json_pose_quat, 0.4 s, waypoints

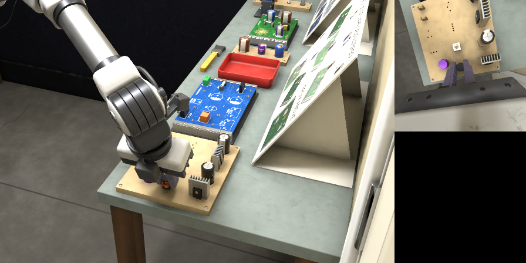R 605 -56 36, 35 20 -91, 49 -87 0, 16. Base. Camera 217 -598 612, 53 62 -58, 77 -64 1
{"arm": {"position": [0.605, -0.056, 0.036], "rotation": [0.053, -0.946, -0.249, -0.200], "gripper": 0.016}, "base": [0.000, 0.000, 0.000]}

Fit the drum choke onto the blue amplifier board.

{"arm": {"position": [0.609, -0.025, 0.070], "rotation": [0.052, -0.946, -0.249, -0.201], "gripper": 0.000}}
